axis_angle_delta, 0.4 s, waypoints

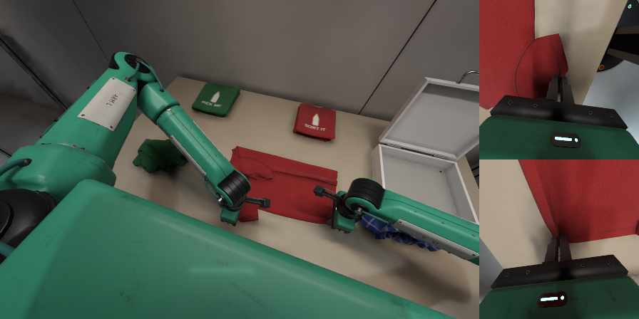R 408 -201 814, 1 0 -100, 100 1 1, 5. L 316 113 814, 0 -1 -100, -100 0 0, 6. Base. Head 20 55. Camera 120 24 1460, 54 20 -82, 34 -94 0

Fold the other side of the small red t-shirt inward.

right position: 0.4 -0.1 -0.2; rotation: -0.67 -0.45 -0.60 0.4; gripper: 0.7
left position: 0.6 0.0 -0.4; rotation: 0.45 -0.28 0.85 0.4; gripper: 0.1
base: 0.0 0.0 0.0
